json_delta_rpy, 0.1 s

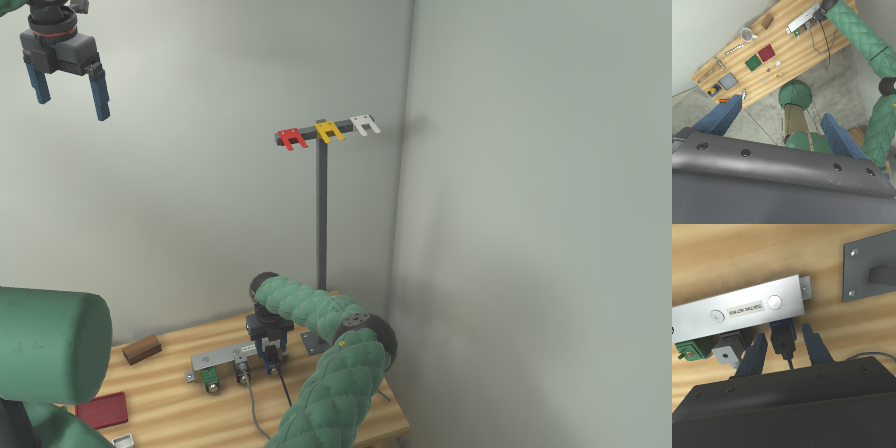R 864 147 815, -1 0 -100, 71 -71 0, 49. L 560 312 1651, 0 0 -100, 0 -100 0, 110. Camera -249 -514 2298, 70 31 -64, 41 -91 1

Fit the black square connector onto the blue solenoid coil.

{"right": {"position": {"x": -0.3, "y": 0.3, "z": 3.7}}, "left": {"position": {"x": 0.0, "y": 0.1, "z": 0.0}}}
